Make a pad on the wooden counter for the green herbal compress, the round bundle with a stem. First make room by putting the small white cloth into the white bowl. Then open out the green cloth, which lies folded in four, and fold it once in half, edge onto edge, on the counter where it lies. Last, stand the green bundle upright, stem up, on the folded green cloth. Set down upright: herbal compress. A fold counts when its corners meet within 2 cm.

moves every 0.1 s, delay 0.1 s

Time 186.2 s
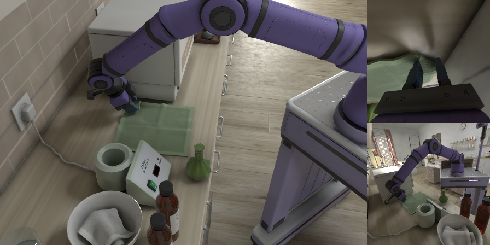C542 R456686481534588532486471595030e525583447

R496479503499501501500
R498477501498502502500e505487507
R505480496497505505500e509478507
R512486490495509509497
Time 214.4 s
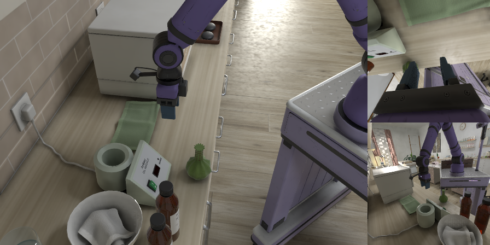C542 R490658440500600500518500598051e560529440

hold
hold
R496502505500499500500
R489507512500499500493
R481513520500499500500
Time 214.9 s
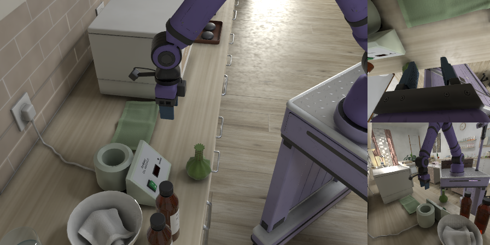C542 R488659441500600500517500599050e559530441

R475517526500498500496
R471519530
R470520531500499501495
R469521532500498501500
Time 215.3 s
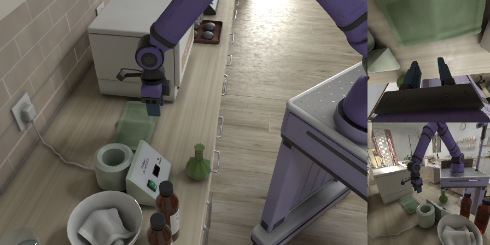C542 R476667453501600500515500599034e550539447

R469521532500498501496
R469521533500498500500
R469521531500498500496
R472518528500498501500
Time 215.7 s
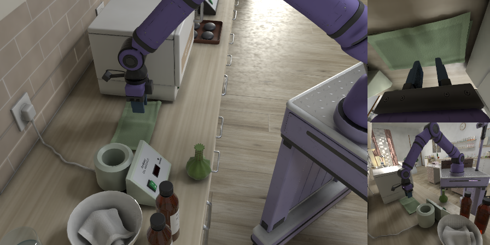C542 R463677468501600500512500599026e540554456

R477516523
R485514516
R493513508
R498512503
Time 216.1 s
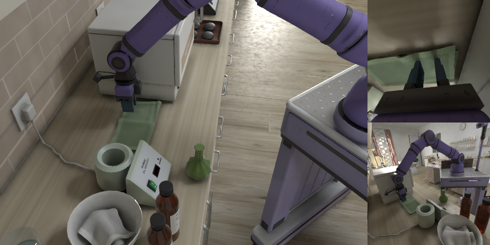C542 R454685477500600500511500599026e534567462

R500511501
R501507500
hold
hold
